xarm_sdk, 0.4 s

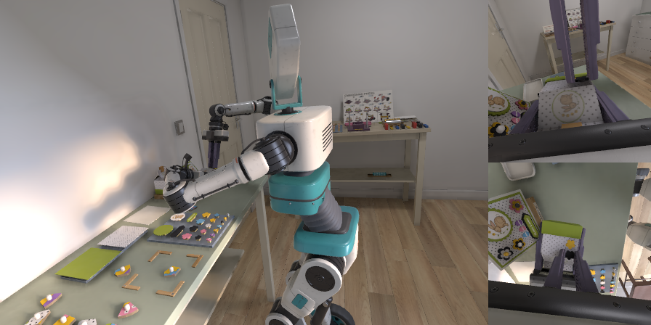R 477 -60 1008, 6 33 -94, -99 17 0, 19. L 496 -89 943, -16 -92 -35, -98 17 0, 81. Base. Camera -250 949 1377, 46 -84 -29, -89 -45 -12
right.set_servo_cartesian([477.5, -60.3, 1007.8, -179.9, 19.9, -99.9])
right.set_gripper_position(126)
left.set_servo_cartesian([495.9, -89.1, 943.2, 179.5, -69.7, -99.5])
left.set_gripper_position(536)
base.move(0.0, 0.0, 0.0)

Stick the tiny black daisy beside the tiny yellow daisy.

right.set_servo_cartesian([478.0, -58.6, 1001.3, -179.8, 20.1, -99.8])
right.set_gripper_position(112)
left.set_servo_cartesian([495.9, -89.2, 943.1, 179.4, -69.7, -99.4])
left.set_gripper_position(512)
